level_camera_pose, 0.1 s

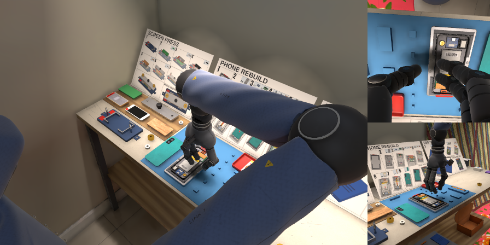R 46 789 689, 0 100 1, -73 -1 68, 27, tips 0 -26 177, 15 25 178, -15 24 178. Camera 860, -1 66 75, 100 1 0
R511697422500600501427499568027t500500500i500500500m500500500

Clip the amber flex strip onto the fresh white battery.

R520697414500600500427500569028t500499500m500501500
